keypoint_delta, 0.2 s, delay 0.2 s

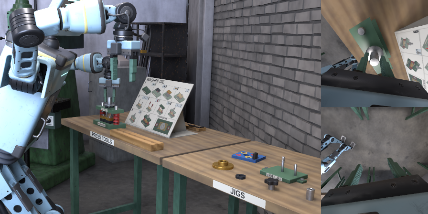R -121 145 1439, 0 100 -1, 77 -1 -64, 74. L -273 366 2364, -1 100 0, 100 1 -5, 33. Base. Camera 514, 0 17 99, 100 -2 0

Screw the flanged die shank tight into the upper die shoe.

R500500500 L500500500479499545520500456 B500500500
